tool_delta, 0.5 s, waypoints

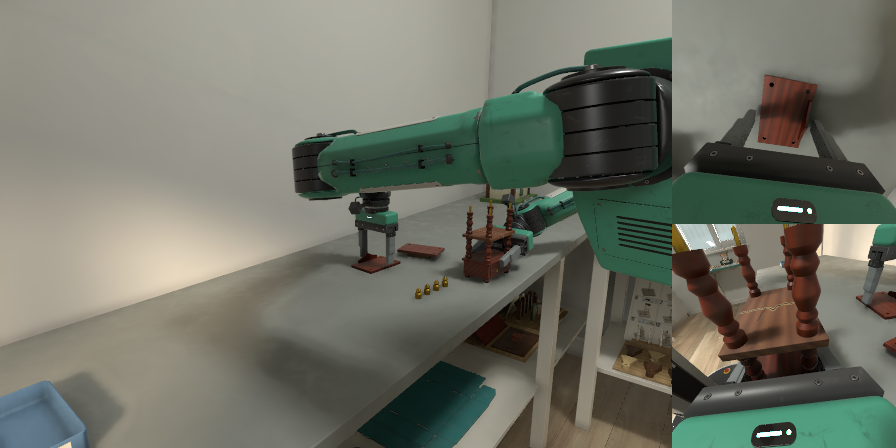R 354 327 985, -72 27 -64, -66 0 75, 72. L 96 345 1077, 0 100 0, -66 0 75, 82. Base. Camera 371, -1 23 97, 100 3 0

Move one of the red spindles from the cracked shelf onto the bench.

R496500501500501500490 L429415353 B500500500
